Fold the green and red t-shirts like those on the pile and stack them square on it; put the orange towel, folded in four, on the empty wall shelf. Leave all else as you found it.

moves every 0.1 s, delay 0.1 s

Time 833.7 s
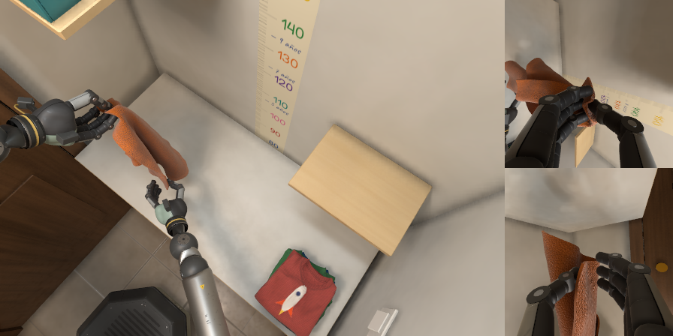C569 R436746325459534584410501456021t500480645i523519647m500519646r477520647e494700196 L425654341550559563536419546003t500508642i523496644m500487647r477495645e317620300

Rt500501500i500499500m500499500r500499500
hold
Rt500504499i500498500m500498500r500498500
Rt500501500i500498500r500498500
Ri500499500
Rt500504498i500497499m500497499r500497499
Rt500501500i500498500m500499500r500499500
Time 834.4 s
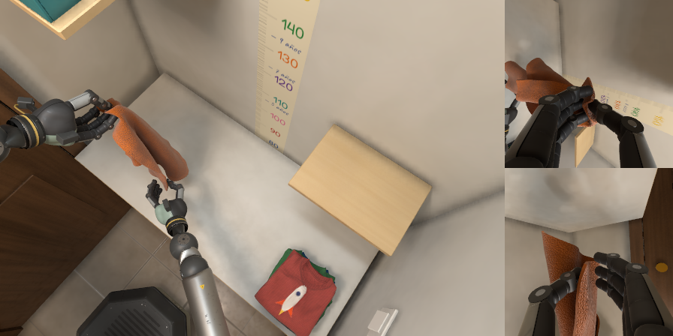C569 R436746325459534584410501456015t500483644i523516646m500516646r477517646e494700196 L425654341550559563536419546003t500508642i523496644m500487647r477495645e317620300

Rt500501500i500499500
Rt500505498i500497499m500497499r500497499
Rt500498501i500501500m500501500r500501500
Rt500498501i500501500m500501500r500501500
Rt500503500i500498500m500498500r500498500
Rt500510497i500495499m500495499r500495499
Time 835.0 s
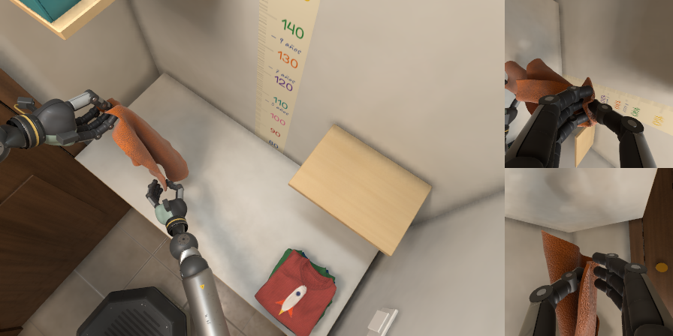C569 R436746325459534584410501456012t500485644i523515646m500515646r477515646e494700196 L425654341550559563536419546003t500508642i523496644m500487647r477495645e317620300

Rt500513495i500493498m500493498r500493498
Rt500498502i500501501m500501501r500501501
Rt500496503i500500502m500499502r500500502
Rt500499501i500501501m500500501r500501501
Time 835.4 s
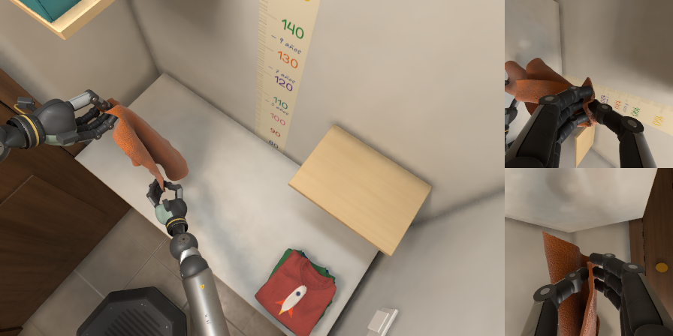C569 R436746325459534584410501456002t500491642i523510645m500512645r477510645e494700196 L425654341550559563536419546003t500508642i523496644m500487647r477495645e317620300

Rt500508497i500496498m500495498r500496498
Rt500514494i500492497m500492497r500492497
hold
hold
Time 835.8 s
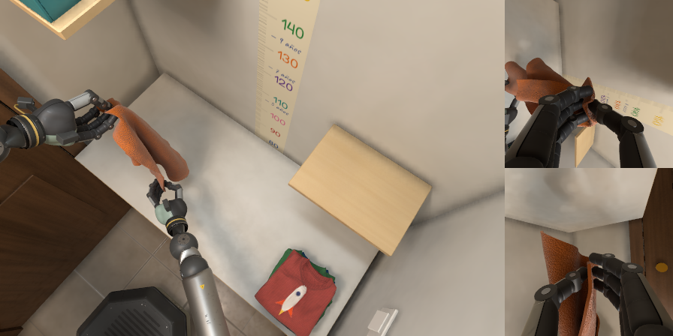C569 R436746325459534584410501456001t500492643i523508645m500511646r477509645e494700196 L425654341550559563536419546003t500508642i523496644m500487647r477495645e317620300

Rt500510495
Rt500510495m500491497
Ri500499500r500499500
hold
